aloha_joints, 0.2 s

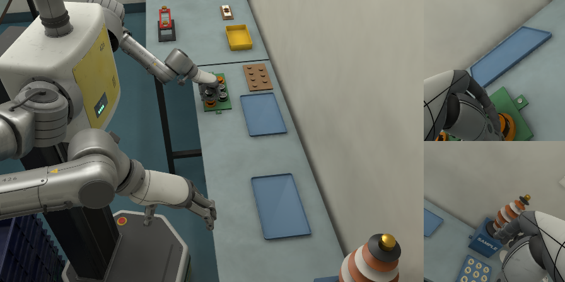R joints 78 122 -72 131 -82 46 -158, 416 -380 1241, 5 1 -100, 98 18 6, 104, tips 9 -10 133, 25 112 135, 7 113 135, -11 113 131. L joints -37 55 -15 122 -4 -40 64, 326 473 829, 6 1 -100, -97 -24 -7, 0, tips 19 -45 119, 21 -55 121, 7 -48 72, -11 -45 64. Torso joints 836. Base. Camera 577 -823 1920, -14 69 -71, 99 16 -3
[-0.640, 0.955, -0.259, 2.122, -0.073, -0.694, 1.120, 0.00, 0.019, -0.045, 0.119, 0.021, -0.055, 0.121, 0.007, -0.048, 0.072, -0.011, -0.045, 0.064, 1.354, 2.138, -1.262, 2.287, -1.437, 0.810, -2.765, 1.00, 0.009, -0.010, 0.133, 0.025, 0.112, 0.135, 0.007, 0.113, 0.135, -0.011, 0.113, 0.131, 0.836, 0.000, 0.000, 0.000]

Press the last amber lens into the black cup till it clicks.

[-0.625, 0.926, -0.279, 2.070, -0.086, -0.672, 1.111, 0.00, 0.020, -0.049, 0.121, 0.021, -0.052, 0.121, 0.007, -0.048, 0.069, -0.011, -0.046, 0.061, 1.358, 2.126, -1.249, 2.287, -1.442, 0.827, -2.749, 1.00, 0.009, -0.010, 0.133, 0.025, 0.112, 0.135, 0.007, 0.113, 0.135, -0.011, 0.113, 0.131, 0.834, 0.000, 0.000, 0.000]
